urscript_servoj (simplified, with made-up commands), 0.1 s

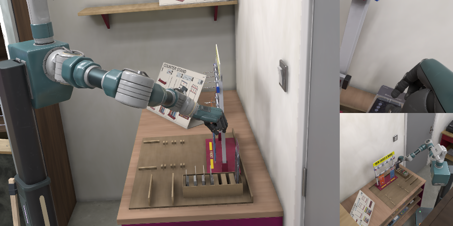R joints 75 87 -102 118 13 -61 116, 492 -442 249, 36 -7 -93, 62 -73 29, 4, tips 15 33 124, 15 61 125, 6 44 74, -10 40 66, -22 39 60. Torso joints 847. Base. Camera -526 -1498 903, 56 75 -36, 78 -62 -8
servoj([1.3012, 1.5197, -1.7865, 2.0543, 0.2266, -1.0724, 2.0192])
rq_move(244)
set_thumb([0.015, 0.033, 0.124])
set_index([0.015, 0.061, 0.125])
set_middle([0.006, 0.044, 0.074])
set_ring([-0.010, 0.040, 0.066])
set_little([-0.022, 0.039, 0.060])
set_torso([0.847])
set_base([0.000, 0.000, 0.0000])

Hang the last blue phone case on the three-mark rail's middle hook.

servoj([1.2818, 1.5794, -1.7728, 1.9580, 0.2182, -0.9165, 1.9765])
rq_move(243)
set_middle([0.006, 0.044, 0.073])
set_little([-0.021, 0.039, 0.060])
set_base([0.000, 0.000, -0.0001])
